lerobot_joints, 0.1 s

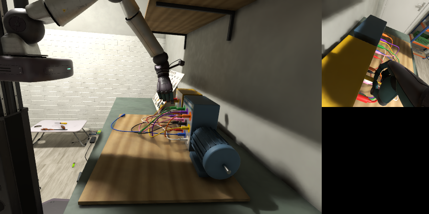R joints -15 61 19 77 125 -57 -23, 613 183 951, 25 23 -94, 2 -97 -23, 0, tips 18 38 106, 21 53 108, 7 44 65, -10 43 58, -22 41 52. Torso joints 828. Base. Camera 557 -652 1154, 0 97 -26, 100 1 6
{"j1.pos": -14.9, "j2.pos": 61.3, "j3.pos": 19.3, "j4.pos": 76.7, "j5.pos": 124.6, "j6.pos": -57.2, "j7.pos": -23.0, "grip.pos": 0, "thumb_x.pos": 17.8, "thumb_y.pos": 37.7, "thumb_z.pos": 105.7, "index_x.pos": 20.7, "index_y.pos": 53.1, "index_z.pos": 107.7, "middle_x.pos": 6.5, "middle_y.pos": 44.1, "middle_z.pos": 64.9, "ring_x.pos": -10.1, "ring_y.pos": 42.5, "ring_z.pos": 57.8, "little_x.pos": -21.7, "little_y.pos": 41.4, "little_z.pos": 52.4, "t1.pos": 828.4, "forward.pos": 0.0, "left.pos": 0.0, "turn_left.pos": 0.0}

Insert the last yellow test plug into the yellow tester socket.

{"j1.pos": -14.9, "j2.pos": 61.2, "j3.pos": 19.4, "j4.pos": 76.5, "j5.pos": 124.7, "j6.pos": -57.7, "j7.pos": -23.3, "grip.pos": 5, "thumb_x.pos": 17.8, "thumb_y.pos": 30.7, "thumb_z.pos": 106.7, "index_x.pos": 17.7, "index_y.pos": 63.1, "index_z.pos": 107.7, "middle_x.pos": 6.5, "middle_y.pos": 43.5, "middle_z.pos": 70.1, "ring_x.pos": -10.1, "ring_y.pos": 41.5, "ring_z.pos": 61.8, "little_x.pos": -21.7, "little_y.pos": 40.4, "little_z.pos": 56.4, "t1.pos": 828.4, "forward.pos": 0.1, "left.pos": 0.0, "turn_left.pos": 0.0}
